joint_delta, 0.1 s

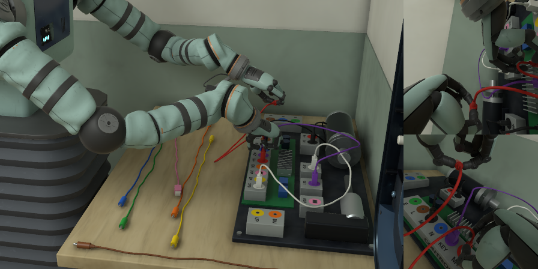R joints 48 12 -39 69 54 -63 53, 562 40 906, -10 38 -92, 97 26 0, 7, tips 15 25 91, 15 54 92, 5 36 62. L joints 43 30 -43 99 22 -75 38, 589 118 998, 53 32 -78, -76 58 -28, 3, tips 13 -28 91, 16 -47 93, 6 -38 52. Torso joints 332. Base. Camera 615 -1199 1484, -15 90 -40, 99 16 1

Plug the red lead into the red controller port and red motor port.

R502502502506504492504499t500500500i500499500m500500500 L500500500500499501500497t504481489i504520483m500500500 B500500500
